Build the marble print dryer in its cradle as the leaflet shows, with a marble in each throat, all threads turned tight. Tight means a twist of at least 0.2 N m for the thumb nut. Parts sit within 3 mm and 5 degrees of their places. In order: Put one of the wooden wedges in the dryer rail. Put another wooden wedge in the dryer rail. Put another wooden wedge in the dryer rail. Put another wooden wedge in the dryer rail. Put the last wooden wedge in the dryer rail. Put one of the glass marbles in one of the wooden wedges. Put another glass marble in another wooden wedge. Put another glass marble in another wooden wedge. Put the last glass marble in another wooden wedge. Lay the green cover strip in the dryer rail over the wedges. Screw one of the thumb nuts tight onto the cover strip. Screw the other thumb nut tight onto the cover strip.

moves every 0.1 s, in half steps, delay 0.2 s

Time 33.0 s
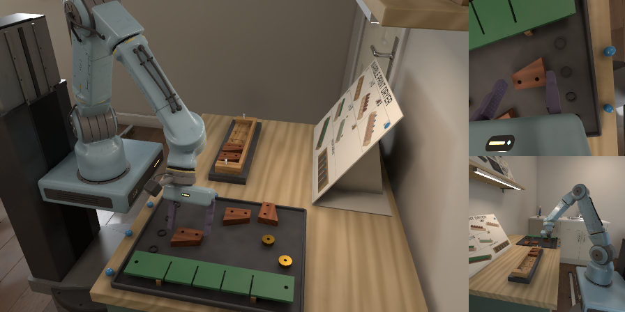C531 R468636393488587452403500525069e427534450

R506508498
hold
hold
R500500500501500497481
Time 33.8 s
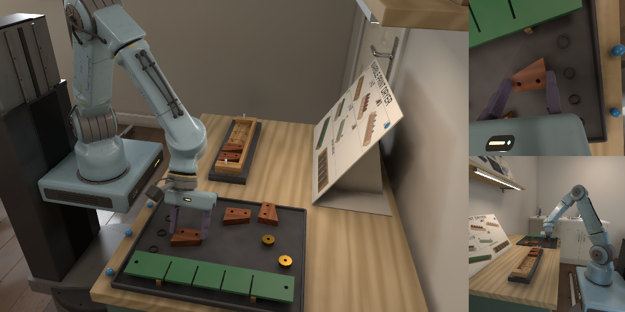C531 R469638393488587453403500525058e428535449

hold
R500488500
R500474500
R500454500
R499438503
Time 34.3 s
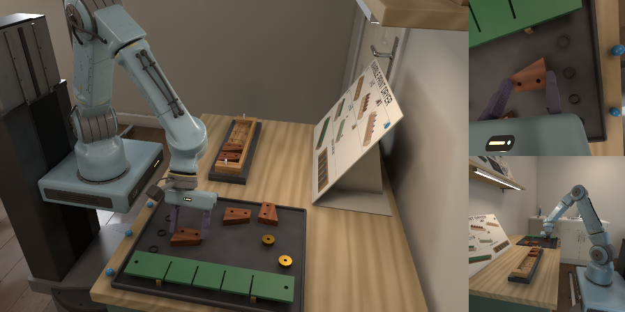C531 R469636393488587453403500525058e427534450

R504438517
R508450535
R517470565
R524486589500498500500
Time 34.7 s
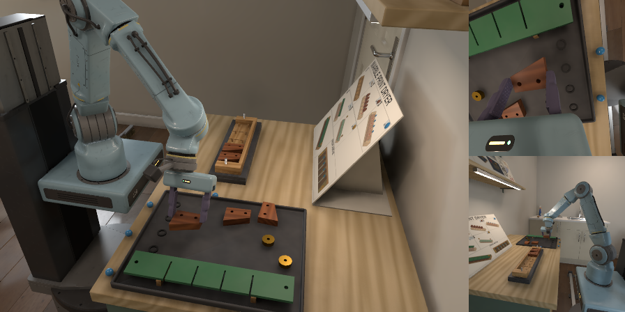C531 R470624396488587453403501525058e422529458

R530496607
R532498617501498502500
R531500620
R532500622502498499500
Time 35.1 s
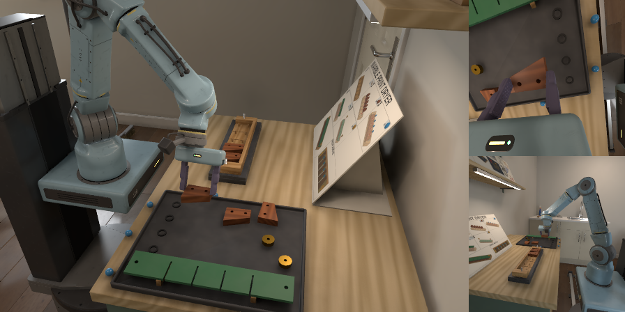C531 R476621416489587452403501524058e423526468

R530500618
R532500622e517500523
R532500622501498502500
R531502620
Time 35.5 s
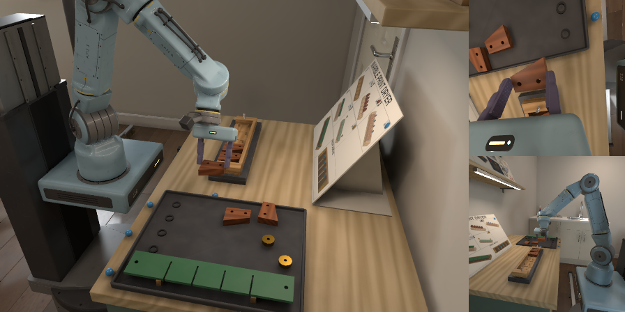C531 R483621442490587453403501522058e425525475

R532502622502498499500
R534502621502498499500
R531504616
R529508605501498502500
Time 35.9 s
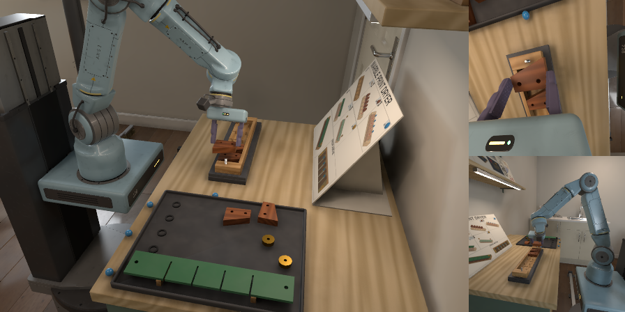C531 R490621468491588453402501521058e433527480

R520512580
R515518557
R509518530
R504516510
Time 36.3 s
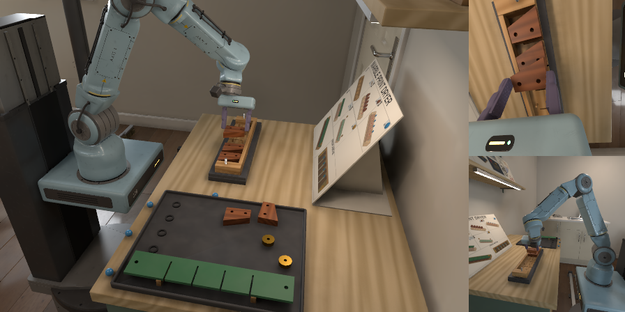C531 R496623489490588453402500520058e442530485

R500510500
R500506500
hold
hold
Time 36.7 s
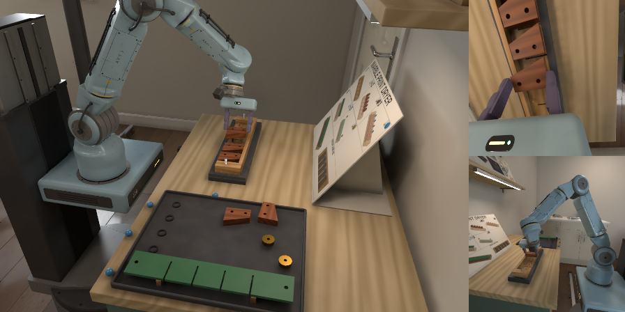C531 R497626491490588453402500520058e444532485

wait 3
R498504501
R498508501
R498510501
R500512500
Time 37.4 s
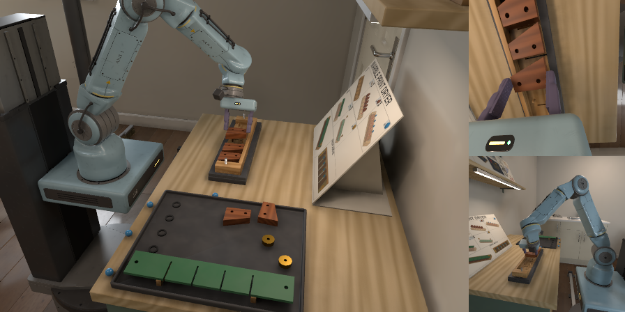C531 R496626491490588453402500520058e445532485

R500514500
R503512501
R503510501
R500508500
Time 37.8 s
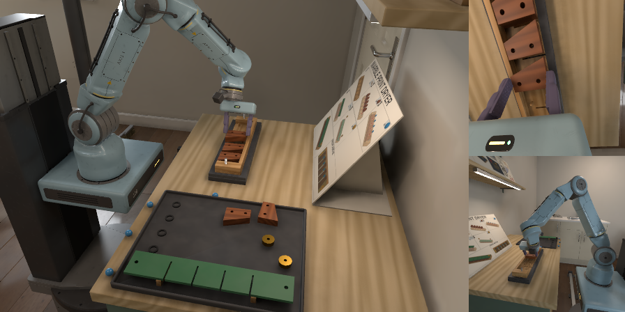C531 R496629491490588453402500520058e446533484

hold
hold
R500500500
hold
